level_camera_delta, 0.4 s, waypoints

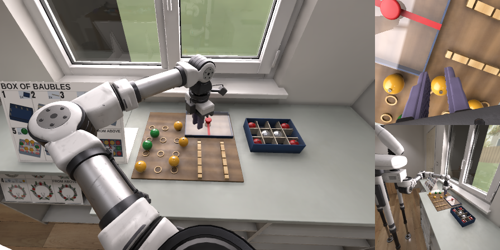R 39 451 458, 0 100 1, 52 0 -85, 20. Base. Head 16 45. Camera 560, 0 71 71, 100 0 0

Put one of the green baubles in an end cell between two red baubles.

R399501513500551501500 B500500500
